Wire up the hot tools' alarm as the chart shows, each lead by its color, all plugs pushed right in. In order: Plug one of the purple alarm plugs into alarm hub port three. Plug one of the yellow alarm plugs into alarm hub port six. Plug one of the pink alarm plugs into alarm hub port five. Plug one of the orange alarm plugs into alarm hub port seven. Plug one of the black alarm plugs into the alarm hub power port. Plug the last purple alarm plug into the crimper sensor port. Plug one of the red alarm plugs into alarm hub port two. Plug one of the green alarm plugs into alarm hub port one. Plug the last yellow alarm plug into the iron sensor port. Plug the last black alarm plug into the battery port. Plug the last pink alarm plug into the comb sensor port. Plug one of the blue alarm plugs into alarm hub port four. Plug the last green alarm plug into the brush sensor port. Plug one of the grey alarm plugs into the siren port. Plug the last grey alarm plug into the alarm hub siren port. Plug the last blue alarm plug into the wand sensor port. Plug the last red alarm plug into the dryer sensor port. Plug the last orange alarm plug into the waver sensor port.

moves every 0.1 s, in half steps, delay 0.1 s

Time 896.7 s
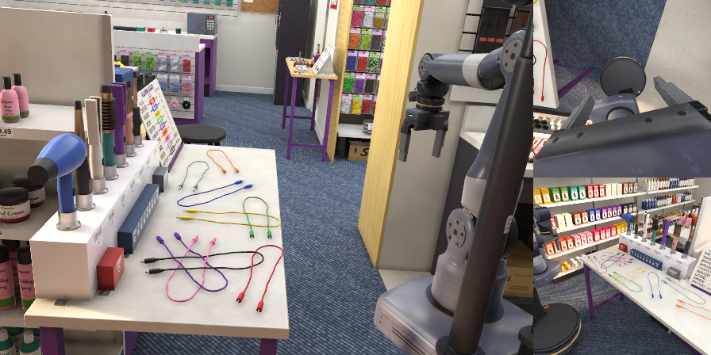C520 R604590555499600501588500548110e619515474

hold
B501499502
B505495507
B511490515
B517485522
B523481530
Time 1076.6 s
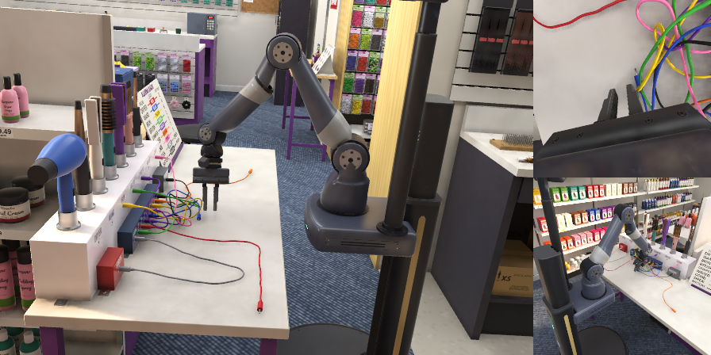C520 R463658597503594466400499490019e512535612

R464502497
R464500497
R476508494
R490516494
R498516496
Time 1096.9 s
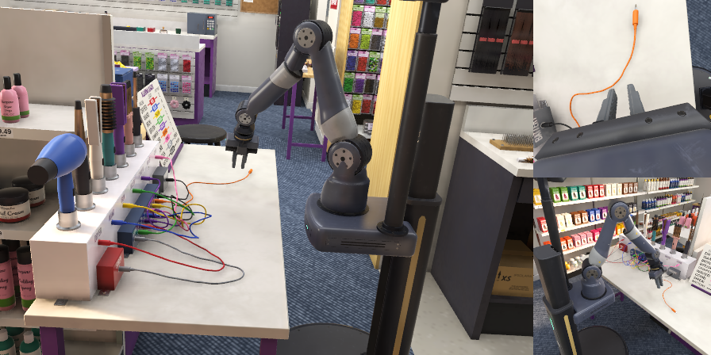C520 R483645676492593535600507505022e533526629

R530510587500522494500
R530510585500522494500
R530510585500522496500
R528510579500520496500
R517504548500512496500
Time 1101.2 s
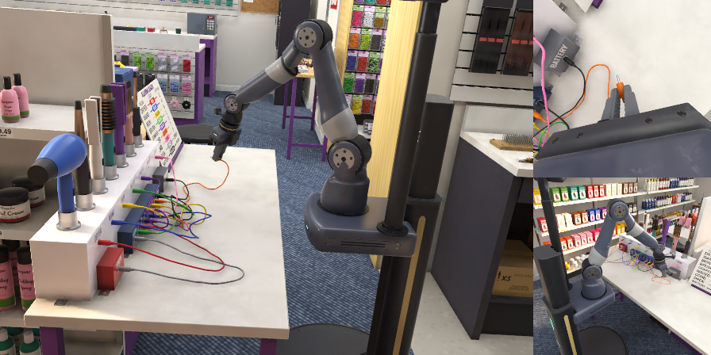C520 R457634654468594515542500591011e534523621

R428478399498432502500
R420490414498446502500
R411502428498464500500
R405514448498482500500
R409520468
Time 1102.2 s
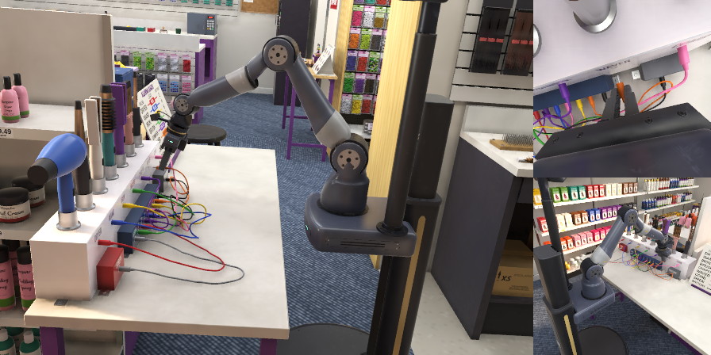C520 R419636630465594499500501600011e511537617

hold
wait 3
R504498502
hold
R502498502
hold
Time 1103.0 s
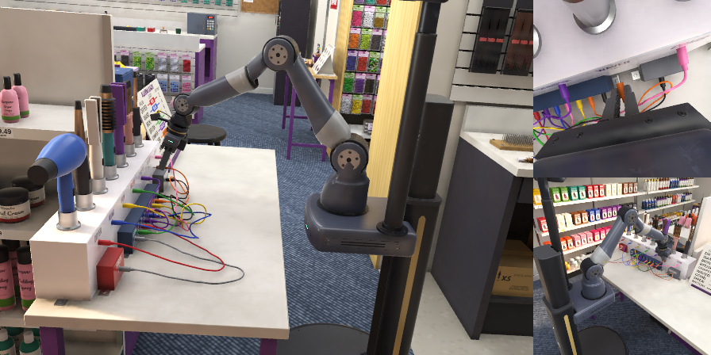C520 R420636631465593499500501600011e511536617

hold
R492498500500498500500
R482498500
R478500500
R482500500502500500500
R490498500
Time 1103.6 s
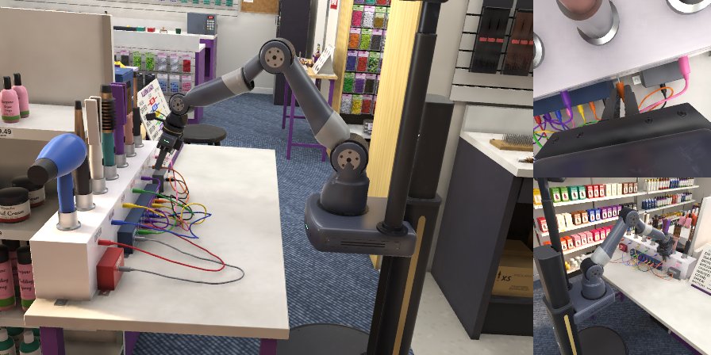C520 R416636631465594499500500600011e509539617

hold
hold
R490498500
R482498500
R480498500
R478498500
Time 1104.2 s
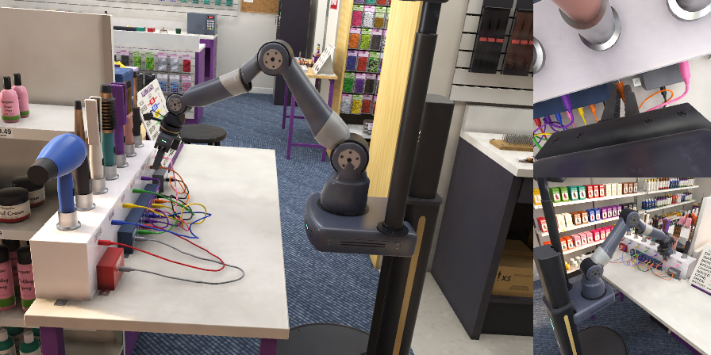C520 R415636631466594500500500600011e507541618

hold
hold
R494498500
R498498500500500504511
R500498500
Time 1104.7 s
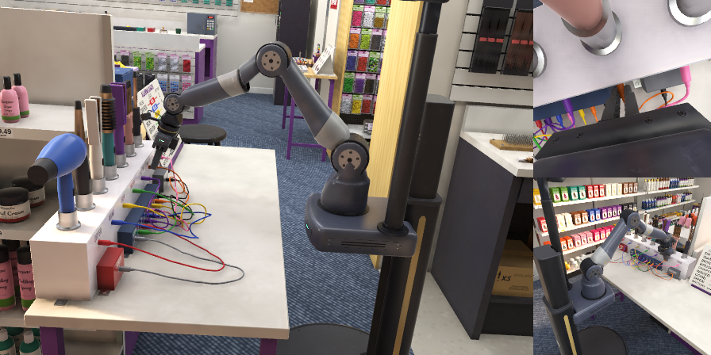C520 R414636631466594500500500600011e507541617

hold
hold
hold
hold
R528470499
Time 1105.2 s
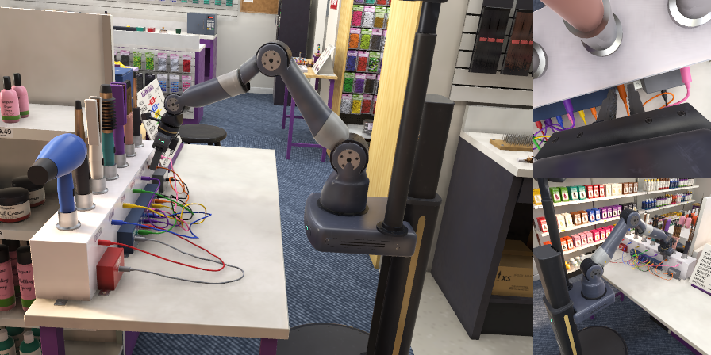C520 R413636630465594500500500600022e507541617

R556442503500500500506
R584438514
R601456528500500500517
R609470544
R611480556500500498513
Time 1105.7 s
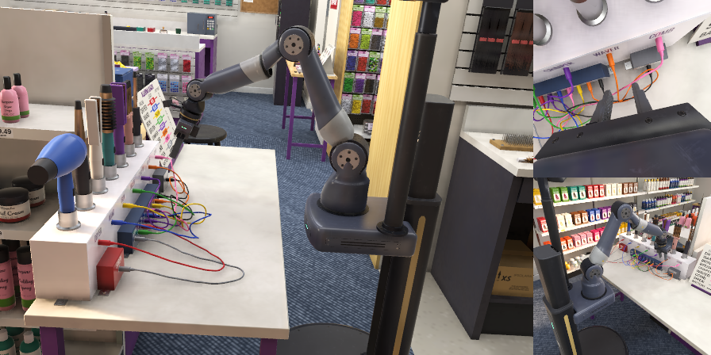C520 R435624636464593500500500600039e527526617

R611486560
R609488560500500498512
R609486560
R601486556
R563492535
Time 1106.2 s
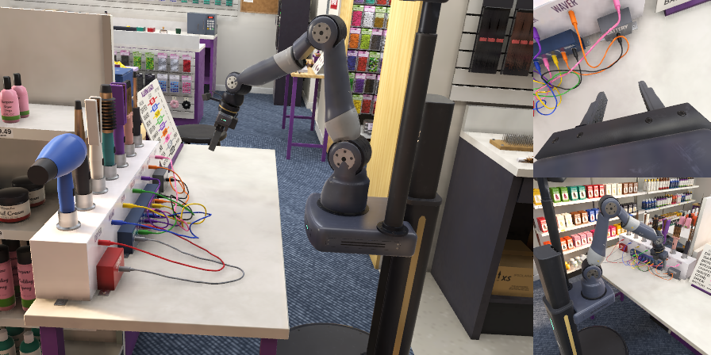C520 R464620652465594500500500600059e547519618

R522498514
hold
hold
R500500500
hold
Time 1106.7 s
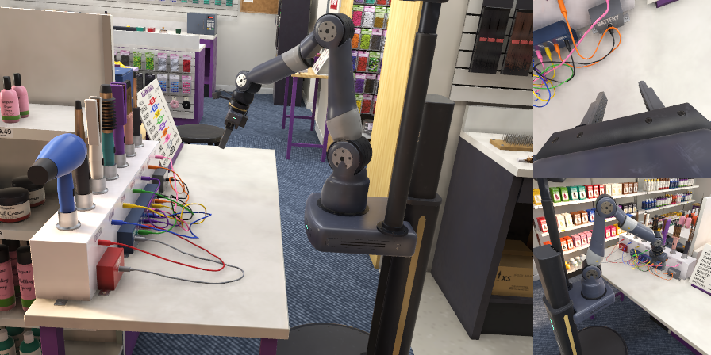C520 R467620654466594500500500600059e548518618

R500500500
hold
R500500500
hold
R500500500
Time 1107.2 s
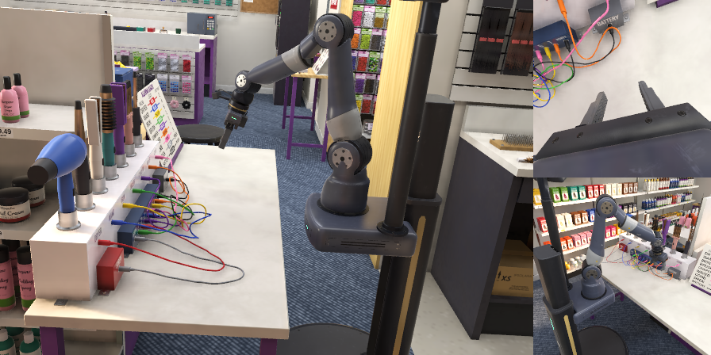C520 R467620654466594500500500600059e548518618

hold
hold
hold
hold
hold
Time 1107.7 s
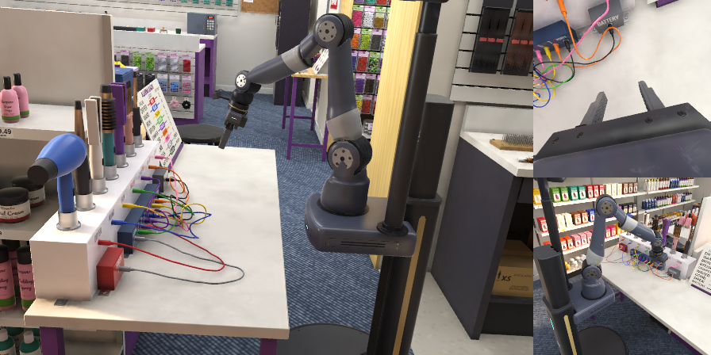C520 R467620654466594500500500600059e548518618

done
